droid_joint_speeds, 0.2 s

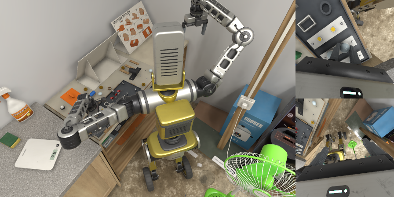R joints 164 43 -122 89 -39 115 -137, 317 -250 438, 0 0 -100, 0 -100 0, 110. L joints 65 122 -81 137 -78 71 -83, 189 387 64, -2 -20 -98, -100 8 0, 28. Torso joints 378. Base. Camera -552 229 1088, 61 -13 -78, -27 -96 -6

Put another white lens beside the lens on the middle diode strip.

[0.00, 0.00, 0.00, 0.00, 0.00, 0.00, 0.00, 0.00, -0.05, -0.06, -0.10, -0.04, -0.07, -0.09, -0.01, 1.00, 0.000, 0.000, 0.000, 0.00]
